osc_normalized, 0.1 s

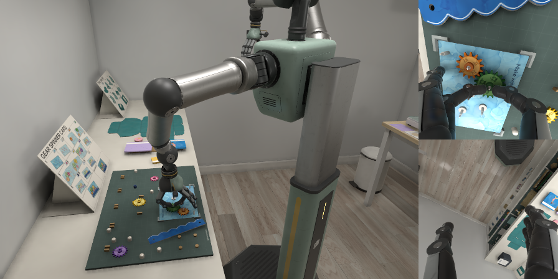R 557 -404 487, 0 0 -100, 0 100 0, 126, tips 0 -75 145, 23 74 147, 0 74 147, -23 74 147. L 230 455 24, -3 -5 -100, 50 87 -6, 8, tips 0 15 129, 23 -83 143, 0 -10 131, -23 -91 138. Base. Camera -521 987 744, 65 -63 -42, -69 -72 1

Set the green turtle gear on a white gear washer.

[0.000, 0.000, 0.000, 0.000, 0.000, 0.000, -1.00, 0.000, 0.000, 0.000, 0.000, 0.000, 0.000, 0.000, 0.000, 0.000, 0.000, 0.000, 0.000, 0.000, 0.000, 0.000, 0.000, 0.000, 0.000, 0.87, 0.000, 0.013, 0.000, 0.000, 0.000, 0.000, 0.000, -0.012, 0.000, 0.000, 0.000, 0.000, 0.000, 0.000, 0.000]
